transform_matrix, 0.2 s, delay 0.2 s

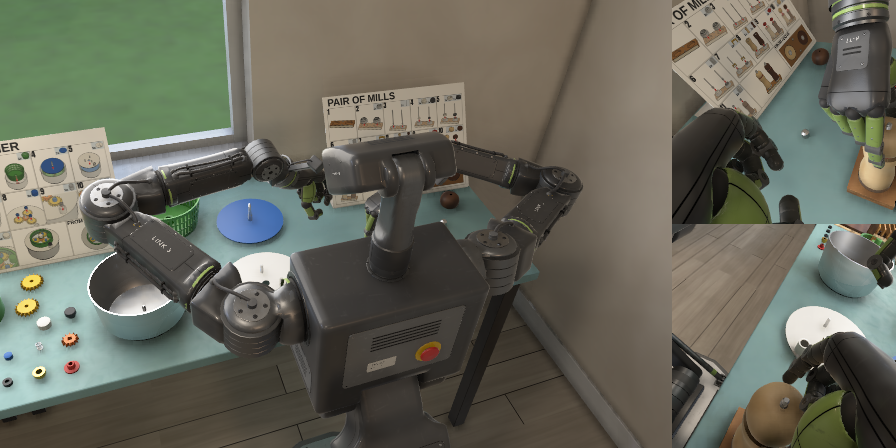R 306 -155 151, -31 0 -95, 1 100 0, 41, tips 15 8 125, 15 85 126, 6 44 72, -10 41 62, -22 40 56. L 370 -26 218, -28 -28 -92, -71 70 0, 13, tips 18 -27 107, 17 -67 108, 6 -44 74, -10 -40 66, -22 -39 59. Base. Camera -544 342 1079, 68 -30 -67, -35 -94 6
right matrix: -0.951 0.007 -0.311 0.306 0.007 1.000 0.001 -0.155 0.311 -0.001 -0.951 0.151; gripper: 0.041; thumb: 0.015 0.008 0.125; index: 0.015 0.085 0.126; middle: 0.006 0.044 0.072; ring: -0.010 0.041 0.062; little: -0.022 0.040 0.056
left matrix: -0.642 -0.715 -0.276 0.370 -0.659 0.699 -0.276 -0.026 0.391 0.004 -0.921 0.218; gripper: 0.013; thumb: 0.018 -0.027 0.107; index: 0.017 -0.067 0.108; middle: 0.006 -0.044 0.074; ring: -0.010 -0.040 0.066; little: -0.022 -0.039 0.059
base: 0.000 0.000 0.000

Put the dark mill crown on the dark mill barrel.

right matrix: -0.951 0.007 -0.311 0.306 0.007 1.000 0.001 -0.154 0.311 -0.001 -0.951 0.154; index: 0.015 0.084 0.126; middle: 0.006 0.044 0.073; ring: -0.010 0.041 0.065; little: -0.021 0.039 0.060
left matrix: -0.642 -0.715 -0.276 0.370 -0.659 0.699 -0.276 -0.026 0.390 0.005 -0.921 0.217; thumb: 0.017 -0.027 0.106; little: -0.021 -0.039 0.059
